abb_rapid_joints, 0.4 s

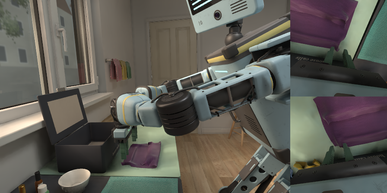R joints 97 14 -80 70 71 -89 54, 577 -72 50, 0 0 -100, -1 100 0, 29. L joints 97 20 -80 73 72 -88 51, 583 118 51, 0 0 -100, 0 100 0, 29. Torso joints 409. Base. Camera 390 794 389, 14 -98 -14, -99 -13 -5
T_ROB_R: MoveAbsJ [97.2,14.1,-79.9,69.8,70.9,-88.6,53.5], vmax, fine, tool0;
T_ROB_R: g_MoveTo 28.8;
T_ROB_L: MoveAbsJ [97.4,20.3,-80.0,72.7,72.3,-87.8,51.0], vmax, fine, tool0;
T_ROB_L: g_MoveTo 28.8;
Set_torso [408.6];
Set_base [0.0,0.0,0.0];

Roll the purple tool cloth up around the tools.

T_ROB_R: MoveAbsJ [95.9,12.1,-80.4,65.7,69.7,-86.4,51.7], vmax, fine, tool0;
T_ROB_L: MoveAbsJ [96.2,18.3,-80.2,67.6,71.2,-85.6,48.6], vmax, fine, tool0;
